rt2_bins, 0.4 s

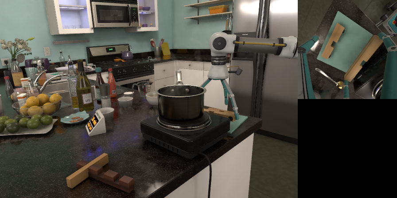R 623 -374 45, 0 0 -100, -20 98 0, 175, tips 0 -108 193, 102 52 191, -101 52 190. Base. Camera 100 392 371, 76 -58 -28, -62 -79 -5

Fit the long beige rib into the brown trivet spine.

0 128 128 131 128 128 128 0 128 128 128 121 131 129 134 131 129 128 128 128
